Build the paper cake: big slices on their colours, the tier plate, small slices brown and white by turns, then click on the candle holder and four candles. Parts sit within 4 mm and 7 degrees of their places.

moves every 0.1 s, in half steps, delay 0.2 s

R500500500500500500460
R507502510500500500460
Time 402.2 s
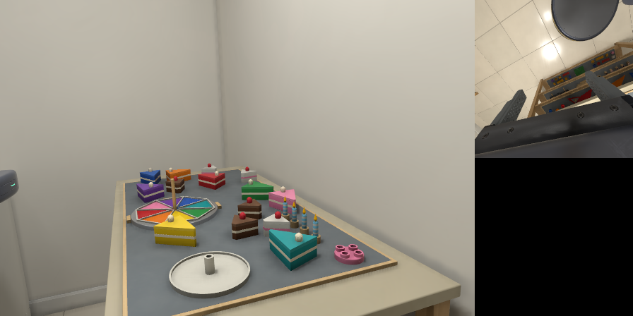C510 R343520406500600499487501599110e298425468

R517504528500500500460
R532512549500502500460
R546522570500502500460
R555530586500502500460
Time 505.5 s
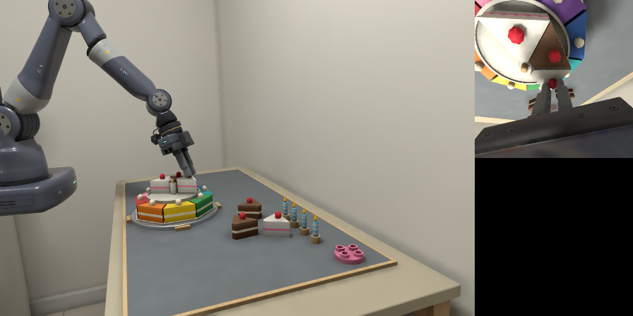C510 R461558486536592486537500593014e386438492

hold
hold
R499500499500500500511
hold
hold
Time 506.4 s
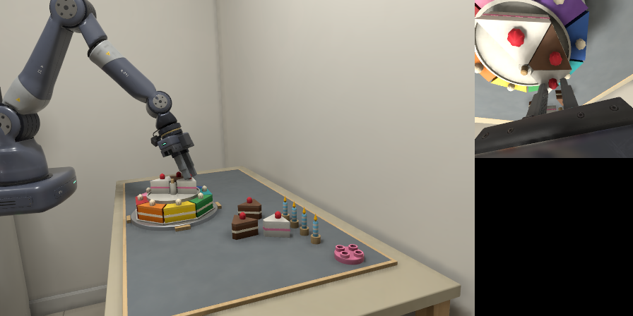C510 R461559486536592486537500593025e387439492

R498460518503500503500
R497474541503498506500
R496488569502496511500
R497504593504496516500
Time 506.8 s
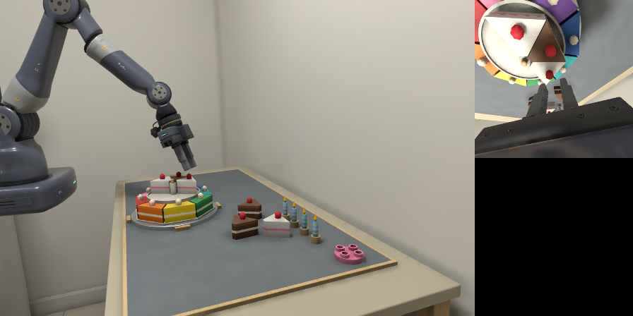C510 R461552488535593486537499593025e383436492

R499516613506496519500
R495522627508496520500
R495524633509494522500
R495526630509494522500
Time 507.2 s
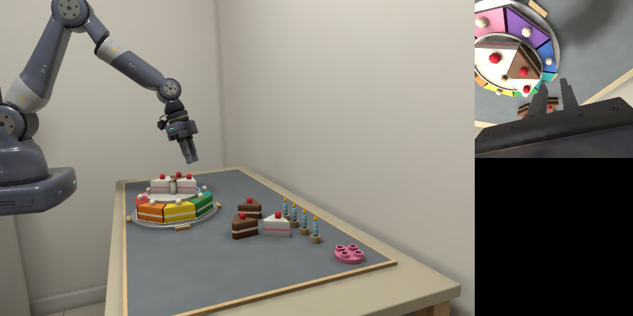C510 R461553512523597491534501594025e387440504

R494528626508496520500
R494526614508496517500
R496524599506496516500
R497520571505496512500
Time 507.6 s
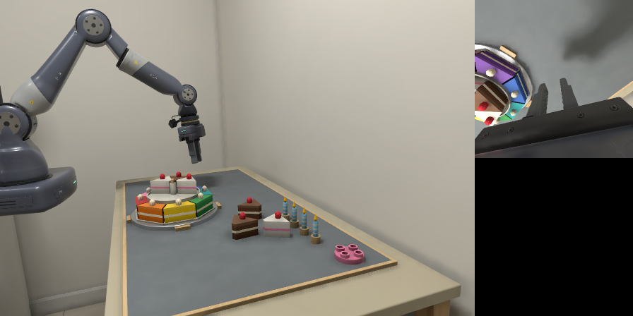C510 R460558537510599496531501595025e393447514

R497516541504498507500
R498508518
hold
hold
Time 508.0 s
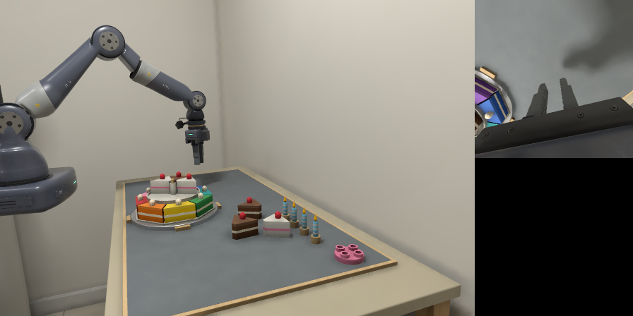C510 R460563554500600500529500596025e397457522

hold
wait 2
R499498496
hold
hold
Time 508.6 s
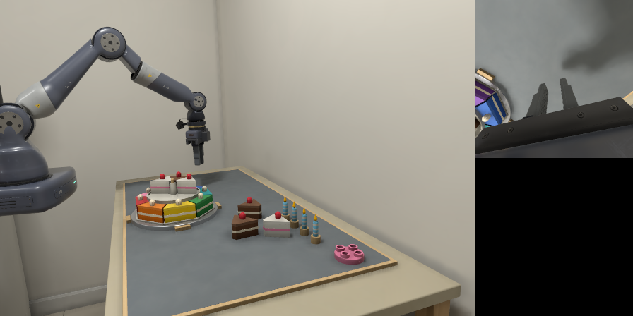C510 R460563555500600500529500596025e397457522

hold
B500498500
B501492500
B503483500
B505474500
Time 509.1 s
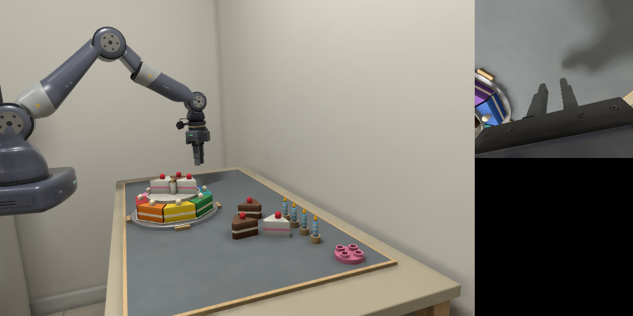C510 R460563554500600500529500596025e398456521

B506467500
B508460500
B509452501
B510446501
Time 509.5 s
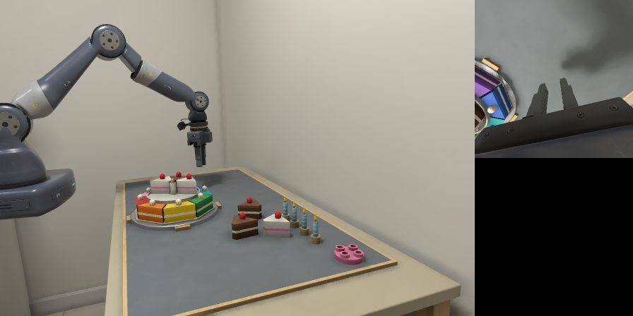C510 R463563544500600500529500596025e401456512

B511441500
B511437500
B512435500
B512433500
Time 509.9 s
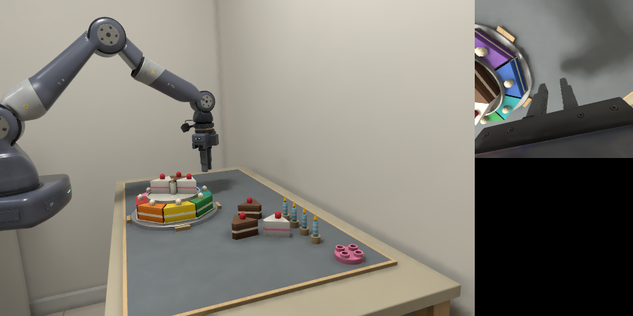C510 R472563518500600500529500596025e410456483

B513431501
B512432501
B512434500
B512435500
